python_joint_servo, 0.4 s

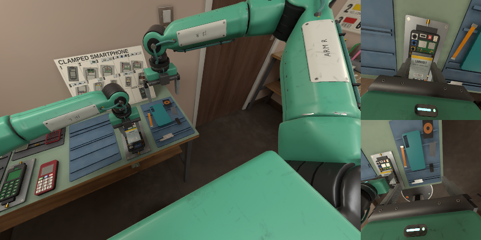R joints 121 36 -117 104 -69 77 -119, 566 -173 197, 0 -1 -100, -1 -100 1, 110. L joints 84 19 -92 95 -97 86 -104, 564 3 47, 1 1 -100, 0 -100 -1, 55. Torso joints 583. Base. Camera 126 -36 552, 60 -29 -75, -44 -90 0
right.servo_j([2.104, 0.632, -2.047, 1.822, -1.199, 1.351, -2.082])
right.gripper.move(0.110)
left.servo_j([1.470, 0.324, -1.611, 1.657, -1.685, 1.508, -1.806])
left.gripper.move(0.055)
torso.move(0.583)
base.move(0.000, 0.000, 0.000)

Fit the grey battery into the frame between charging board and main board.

left.servo_j([1.461, 0.326, -1.612, 1.653, -1.687, 1.499, -1.813])
left.gripper.move(0.049)
